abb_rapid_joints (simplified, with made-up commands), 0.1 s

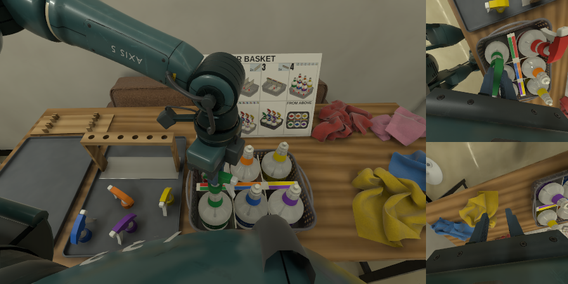R joints 87 89 -80 135 -90 88 -145, 331 -330 1055, 16 3 -99, -19 98 0, 34. L joints 112 28 -110 125 -78 72 168, 324 73 1029, 0 0 -100, 97 -25 0, 14. Torso joints 452. Base. Head 15 48. Camera 105 20 1378, 65 17 -74, 26 -97 0
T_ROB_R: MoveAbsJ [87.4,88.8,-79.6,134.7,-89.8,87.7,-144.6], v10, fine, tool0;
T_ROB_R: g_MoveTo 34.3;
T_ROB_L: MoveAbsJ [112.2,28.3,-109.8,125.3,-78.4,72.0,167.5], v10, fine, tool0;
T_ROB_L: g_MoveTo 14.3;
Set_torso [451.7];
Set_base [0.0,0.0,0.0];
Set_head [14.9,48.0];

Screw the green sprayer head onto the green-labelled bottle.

T_ROB_L: MoveAbsJ [111.1,28.0,-110.8,125.3,-80.1,71.2,168.0], v60, fine, tool0;
T_ROB_L: g_MoveTo 0.3;
Set_base [0.0,-0.2,0.0];
